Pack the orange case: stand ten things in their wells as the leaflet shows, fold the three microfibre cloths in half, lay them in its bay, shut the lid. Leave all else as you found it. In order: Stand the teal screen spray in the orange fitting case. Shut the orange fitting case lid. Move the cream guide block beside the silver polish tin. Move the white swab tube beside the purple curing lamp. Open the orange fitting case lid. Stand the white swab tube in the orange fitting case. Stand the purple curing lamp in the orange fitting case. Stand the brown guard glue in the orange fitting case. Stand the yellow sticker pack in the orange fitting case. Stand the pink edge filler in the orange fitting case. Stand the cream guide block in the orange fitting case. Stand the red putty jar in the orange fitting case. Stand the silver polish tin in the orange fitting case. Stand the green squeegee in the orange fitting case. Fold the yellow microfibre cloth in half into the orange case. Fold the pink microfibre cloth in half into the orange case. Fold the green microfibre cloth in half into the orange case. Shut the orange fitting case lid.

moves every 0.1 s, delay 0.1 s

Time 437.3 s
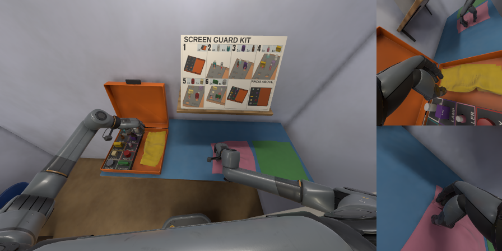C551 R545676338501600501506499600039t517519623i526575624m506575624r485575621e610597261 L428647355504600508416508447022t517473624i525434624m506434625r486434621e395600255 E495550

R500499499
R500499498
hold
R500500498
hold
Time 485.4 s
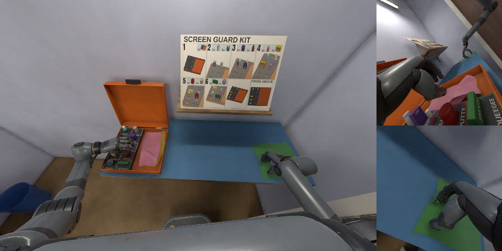C551 R611672322500600490507510599059t517512624i526579625m506597625r485579621e603603215 L419655335569570519433572481024t517474624i525433625m506433624r486432621e408611256 E495550

R501488504t500501500m500497500r500503500
R501491506t501509499i499492499m500494500r500502500
R501495508501500500500t500501500i500498500m500496500r500497500
R501498508502500500500t500502500m500492500
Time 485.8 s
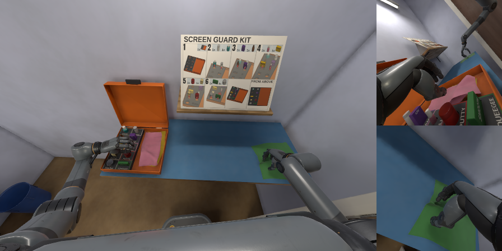C551 R611668323500600490507510599051t517517624i526575625m506594625r484580621e604602216 L419655335569570519433572481024t517474624i525433625m506433624r486432621e408611256 E495550

R501499509503500500500m500489499
R500499510504500500500m500488500r500499500
R501500511504500500500m500488500
R501500510504500500500t500509498i500495499m500499500
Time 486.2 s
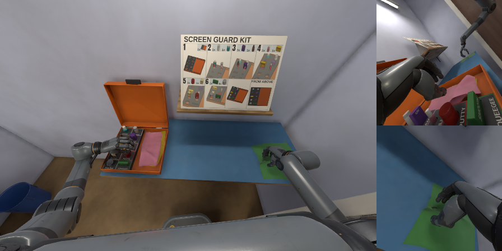C551 R611667328500600495507505600042t517519624i526574625m506581624r485575621e603604218 L419655335569570519433572481024t517474624i525433625m506433624r486432621e408611256 E495550

R501500510504500500500t500499500i500501500m500499500
R501500508t500501500i500499500m500499500
R501500505501500501500t500495501i500503501m500496500
R500500503501500501500
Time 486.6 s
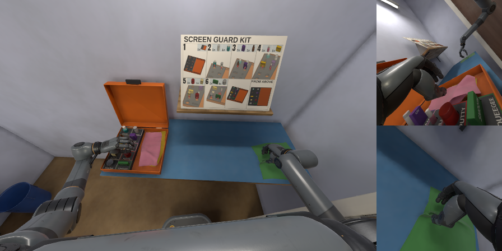C551 R612667332500600499507501600038t517521623i526573625m506578625r485575621e603605220 L419655335569570519433572481024t517474624i525433625m506433624r486432621e408611256 E495550

Rm500498500
hold
R500500500
hold
R500500499t500505500i499494500m500495500r500495500
R499500497500499499500
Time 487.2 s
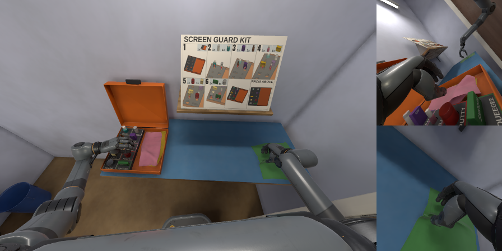C551 R612667333499600500507500600039t517519624i526575625m506575625r485575621e603605220 L419655335569570519433572481024t517474624i525433625m506433624r486432621e408611256 E495550

R499500495500498499500t500505500i499494500m500495500r500495500
R498501493500497499500i500497499m500499500r500496500
R498502493500496499500t500510498i499493498m500497499
R498503493500495499500t500502500i500498500m500499500
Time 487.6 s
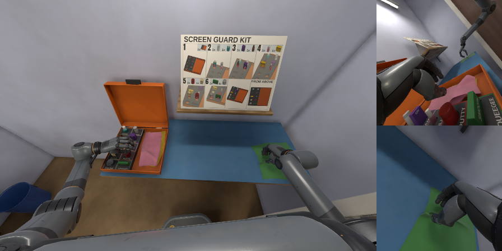C551 R611668330501600500504500600028t517524624i525568625m506570625r485569621e604603218 L419655335569570519433572481024t517474624i525433625m506433624r486432621e408611256 E495550

R498504494500495499500t500507498i500496499m500497499
R498505495499494499500t500497501i500503501m500499501
R499506497500495499500
R500508498500497499500
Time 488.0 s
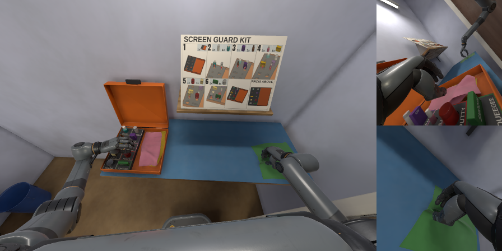C551 R611669328502600500497500600020t517530623i525564624m506568624r486568621e605602217 L419655335569570519433572481024t517474624i525433625m506433624r486432621e408611256 E495550

R500509498
R499510499i500501500
R499510500
R500508500
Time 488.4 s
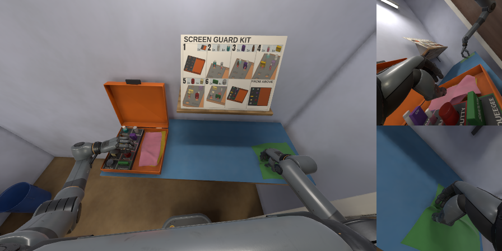C551 R610674327503600500494500600025t517526624i525568625m506568625r486568621e604602218 L419655335569570519433572481024t517474624i525433625m506433624r486432621e408611256 E495550

R501505500
R500502500
hold
hold
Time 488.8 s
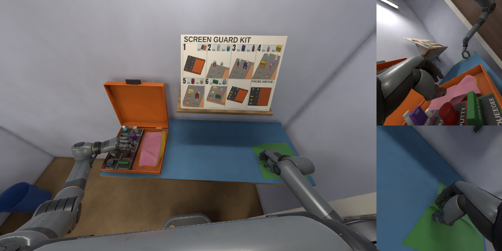C551 R610676328503600500494500600025t517526624i525568625m506568625r486568621e604603218 L419655335569570519433572481024t517474624i525433625m506433624r486432621e408611256 E495550

hold
Rt500506500i499494500m500494500r500495500
hold
Rt500506500i499494500m500494500r500495500
Rt500505500i499494500m500494500r500495500
Rt500505500i499494500m500494500r500495500
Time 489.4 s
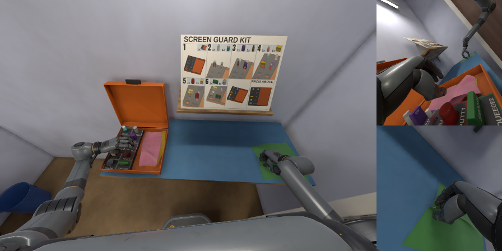C551 R610676328503600500494500600013t517532624i525562625m506562625r486563621e604603218 L419655335569570519433572481024t517474624i525433625m506433624r486432621e408611256 E495550

Rt500505500i499494500m500494500r500495500
Rt500505499i499493499m500493499r500495500
Rt500505500i499493500m500493499r500495500
Rt500505499i499494499m500493499r500495500
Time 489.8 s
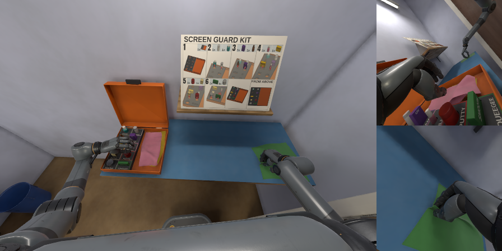C551 R610676328503600500494500600002t517537624i524555625m506556625r486558621e604603218 L419655335569570519433572481024t517474624i525433625m506433624r486432621e408611256 E495550

Rt500505500i499493499m500494500r500495500
Rm500495499r500495500
Rt501508498i500495499m500498499r501494500
Rt501513496i499492497m500496497
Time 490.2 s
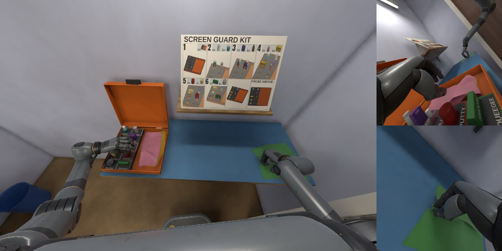C551 R610676328503600500494500600000t516536625i524552625m506551626r487551621e604603218 L419655335569570519433572481024t517474624i525433625m506433624r486432621e408611256 E495550

Ri499491497
Rm500496498
hold
hold
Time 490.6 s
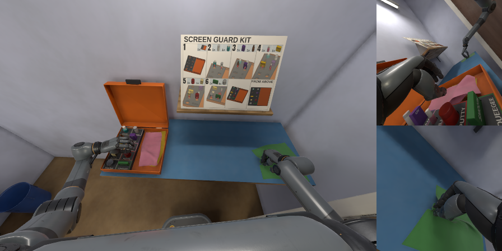C551 R610676328503600500494500600000t516537625i524551625m506550625r487547621e604603218 L419655335569570519433572481024t517474624i525433625m506433624r486432621e408611256 E495550

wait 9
R500498500
R500494500
R500491500
R499488500
R498486500
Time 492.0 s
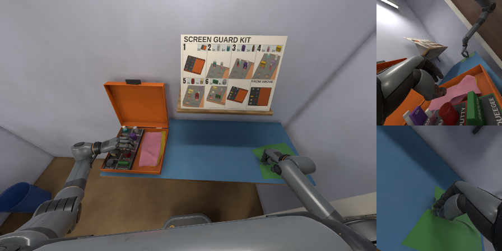C551 R610673327503600500494500600000t516537625i524551625m506550625r487547621e605602217 L419655335569570519433572481024t517474624i525433625m506433624r486432621e408611256 E495550

R497486500
R497486500500500501500
R497486500500500502500
R496486500500501502500
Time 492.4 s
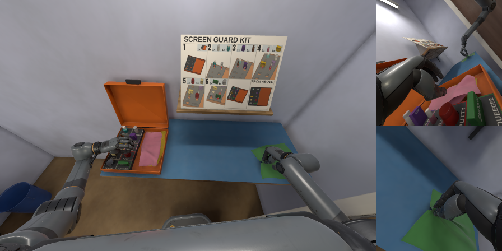C551 R609666328502600500494500600000t516537625i524551625m506550625r487547621e606600216 L419655335569570519433572481024t517474624i525433625m506433624r486432621e408611256 E495550

R495487500500501503500
R494488501
R495490501500500501500
R496493500500501501500
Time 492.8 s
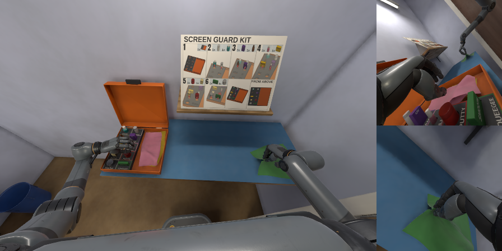C551 R607662328499600500495500600000t516537625i524551625m506550625r487547621e607599215 L419655335569570519433572481024t517474624i525433625m506433624r486432621e408611256 E495550

R497496500
R498498500500500501500
hold
hold
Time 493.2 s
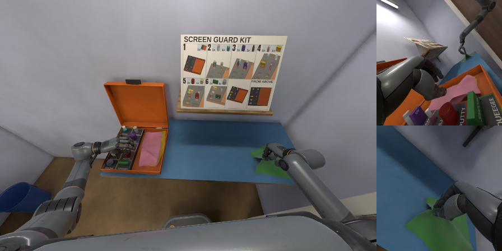C551 R606659328498600500495500600000t516537625i524551625m506550625r487547621e607599215 L419655335569570519433572481024t517474624i525433625m506433624r486432621e408611256 E495550

hold
R498495500 L501498500498499500500t500505500i501495500m500495500r500495500
R495490500 L502497501497498500500t500508500i501492500m500492500r499492500
R492485500 L503496501495498501500t500507500
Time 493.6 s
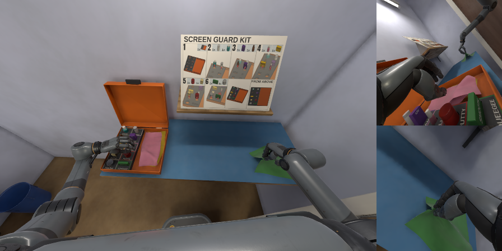C551 R604657328498600500495500600000t516537625i524551625m506550625r487547621e607598215 L420655335569570519433571479032t517477624i526429625m506429624r485428621e409611255 E495550

R490482500 L504495501494497501500
R488480500500500501500 L505493501493496502500
R486479500 L506493501492496502500
R484481501 L506493501492496502500
